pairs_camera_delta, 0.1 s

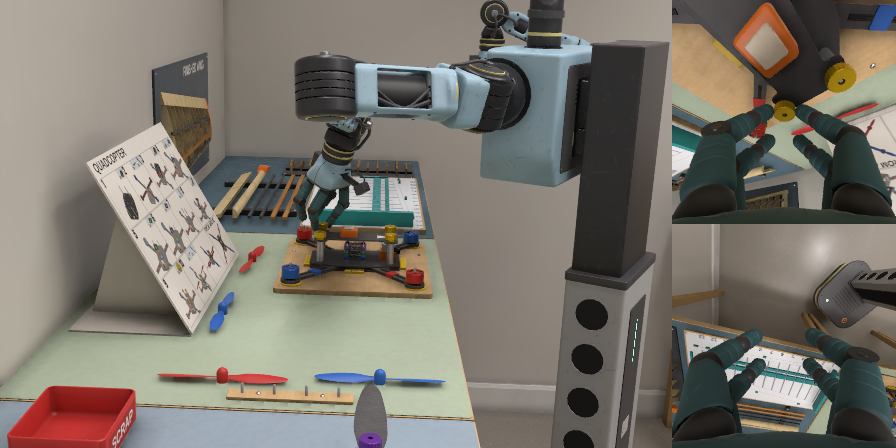R 368 -284 2098, -2 97 26, 21 26 -94, 42, tips 19 -29 131, 19 29 131, -19 29 131, -19 -29 131. L -38 -12 1687, -28 84 47, -68 18 -71, 20, tips 19 19 131, 19 -18 131, -19 -17 131, -19 18 131. Base. Camera 509, 2 -97 -26

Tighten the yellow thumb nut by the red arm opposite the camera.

R: position x=+0 y=+0 z=+0 rotation rx=-0.1 ry=+0.0 rz=+0.0 thumb thumb_x=+0 thumb_y=-1 thumb_z=+1 index index_x=+0 index_y=+0 index_z=+0 middle middle_x=+0 middle_y=+0 middle_z=+0 ring ring_x=+0 ring_y=+0 ring_z=+0 | L: position x=+4 y=-1 z=+2 rotation rx=-0.4 ry=+16.9 rz=+4.4 grip=-16 thumb thumb_x=+0 thumb_y=-1 thumb_z=-1 index index_x=+0 index_y=+3 index_z=-1 middle middle_x=+0 middle_y=+3 middle_z=-1 ring ring_x=+0 ring_y=-2 ring_z=-1 | base forward=+0 left=+0 turn_left=+0.0
